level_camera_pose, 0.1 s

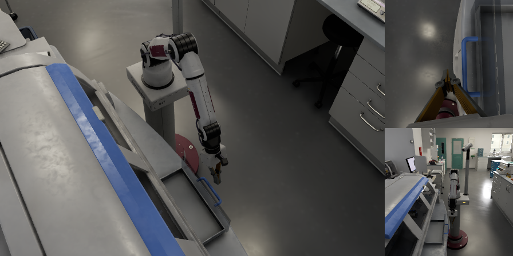R 125 1503 816, 15 94 -30, -74 -9 -67, 0. Camera 2315, 1 81 59, 100 -1 0
R531876454515594470426491433000

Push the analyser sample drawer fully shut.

R531878452515594470421493439000
